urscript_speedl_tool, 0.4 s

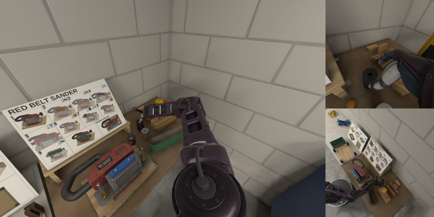R -141 552 630, -48 87 12, 24 0 97, 62, tips 12 2 104, 20 77 105, 5 76 105, -8 34 56, -18 33 50. Base. Head -58 37. Camera 659, 0 60 80, 100 0 0

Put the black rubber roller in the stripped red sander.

speedl(in_tool([-0.006, -0.002, 0.060, 0.00, 0.00, 0.00]), a=5)
rq_move(58)
set_thumb([0.000, 0.000, 0.000])
set_index([0.000, 0.000, 0.000])
set_middle([0.000, 0.000, 0.000])
set_ring([0.000, 0.000, 0.000])
set_little([0.000, 0.000, 0.000])
set_base([0.000, 0.000, 0.000])
set_head([0.00, 0.00])
